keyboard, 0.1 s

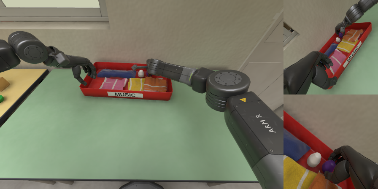R 50 464 634, 0 94 35, -1 -35 94, 34, tips 15 22 124, 21 71 125, 3 71 126, -12 66 122, -28 68 109. L -239 338 405, 8 100 1, -47 5 -88, 35, tips 15 -22 124, 21 -72 125, 4 -72 125, -13 -73 122, -27 -75 109. Base. Head 0 40. Camera 514, 0 74 68, 100 0 0

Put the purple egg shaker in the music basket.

R> f2 x15
